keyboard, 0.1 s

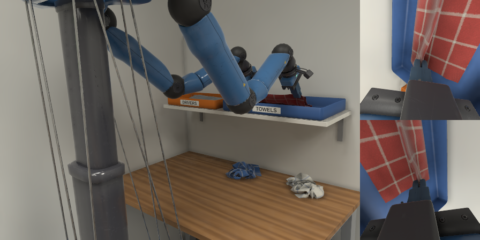R 488 197 1345, 43 79 44, 55 -62 56, 2. L 342 197 1487, 43 79 44, -55 61 -56, 2. Camera 623, -1 20 98, 100 5 0

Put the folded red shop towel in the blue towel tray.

R> a5 f6 s6 k1 L> a6 f6 s6 j1 x1
